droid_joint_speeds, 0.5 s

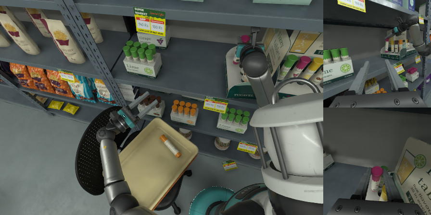R joints 41 24 -10 120 -17 -103 -149, 512 -343 1104, 73 -59 -35, -62 -78 0, 33. L joints 43 34 -31 66 -42 68 -87, 528 84 1000, 22 -97 9, -97 -22 -1, 47. Torso joints 200. Camera 105 174 1600, 51 -15 -85, -46 -88 -11

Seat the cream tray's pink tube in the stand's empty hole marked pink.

[0.13, 0.05, 0.20, -0.10, 0.27, -0.21, -0.15, 0.66, 0.00, 0.00, 0.00, 0.00, 0.00, 0.00, 0.00, 0.42, 0.000]
